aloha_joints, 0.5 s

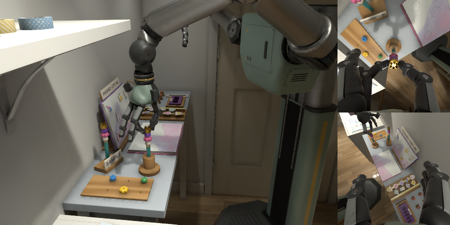R joints 15 103 31 142 -62 26 -153, 414 -234 372, 53 43 -73, 71 -69 11, 126, tips 0 -75 145, 23 74 147, 0 74 147, -23 74 147. L joints 125 18 -132 92 -60 31 -171, 579 146 158, 0 0 -100, -87 -49 0, 16, tips 0 19 144, 23 -79 145, 0 -15 146, -23 -79 144. Torso joints 674. Camera 677 929 519, -20 -91 -37, -98 22 -2
[2.174, 0.323, -2.299, 1.602, -1.043, 0.550, -2.985, 0.13, 0.000, 0.019, 0.144, 0.023, -0.079, 0.145, 0.000, -0.015, 0.146, -0.023, -0.079, 0.144, 0.255, 1.790, 0.549, 2.484, -1.088, 0.462, -2.666, 1.00, 0.000, -0.075, 0.145, 0.023, 0.074, 0.147, 0.000, 0.074, 0.147, -0.023, 0.074, 0.147, 0.674]

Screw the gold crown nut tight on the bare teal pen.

[2.173, 0.319, -2.300, 1.598, -1.046, 0.552, -2.985, 0.14, 0.000, 0.020, 0.144, 0.023, -0.079, 0.145, 0.000, -0.016, 0.146, -0.023, -0.079, 0.145, 0.255, 1.790, 0.549, 2.484, -1.088, 0.462, -2.666, 1.00, 0.000, -0.075, 0.145, 0.023, 0.074, 0.147, 0.000, 0.074, 0.147, -0.023, 0.074, 0.147, 0.674]
